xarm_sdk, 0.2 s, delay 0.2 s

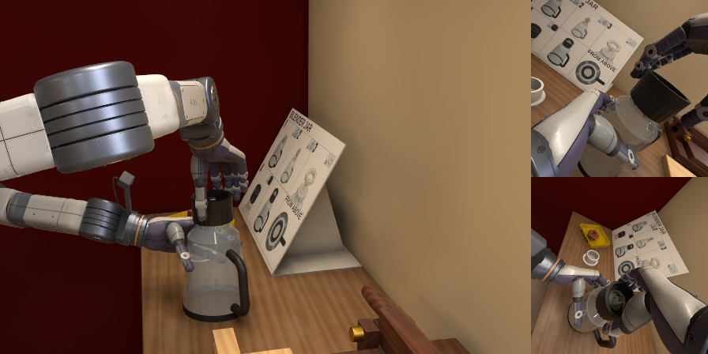R 598 -219 198, 0 -1 -100, 84 55 0, 83, tips 15 -2 124, 21 96 125, 4 96 126, -13 96 122, -28 97 106. L 604 -211 97, 14 -93 -34, -99 -14 -1, 96, tips 14 17 121, 21 -100 126, 4 -97 126, -12 -98 123, -28 -92 108. Base. Camera 12 -1028 541, 63 72 -29, 75 -66 -2
right.set_servo_cartesian([598.1, -218.5, 197.6, -179.8, 0.2, 123.1])
right.set_gripper_position(736)
right.move_thumb(15.0, -2.2, 124.3)
right.move_index(21.3, 95.8, 125.5)
right.move_middle(3.7, 96.2, 125.7)
right.move_ring(-12.6, 96.0, 121.7)
right.move_little(-27.8, 97.0, 106.1)
left.set_servo_cartesian([603.8, -211.5, 97.5, -178.9, -70.1, -82.8])
left.set_gripper_position(850)
left.move_thumb(13.9, 16.6, 121.3)
left.move_index(21.1, -99.5, 126.1)
left.move_middle(4.2, -96.8, 126.2)
left.move_ring(-12.2, -97.8, 122.7)
left.move_little(-28.4, -92.1, 108.3)
base.move(0.0, 0.0, 0.0)

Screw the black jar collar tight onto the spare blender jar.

right.set_servo_cartesian([599.7, -219.5, 196.2, -179.7, 0.1, 164.9])
right.move_thumb(14.7, -2.9, 124.3)
right.move_middle(3.7, 96.7, 125.6)
right.move_ring(-12.6, 96.2, 121.7)
right.move_little(-27.7, 96.8, 106.1)
left.set_servo_cartesian([605.0, -211.7, 96.5, -179.9, -70.0, -81.8])
left.set_gripper_position(748)
left.move_thumb(14.3, -24.6, 127.3)
left.move_index(20.5, -83.9, 128.4)
left.move_middle(3.6, -86.6, 126.0)
left.move_ring(-11.1, -91.6, 123.0)
left.move_little(-28.8, -90.2, 109.2)
base.move(0.0, 0.1, 0.0)
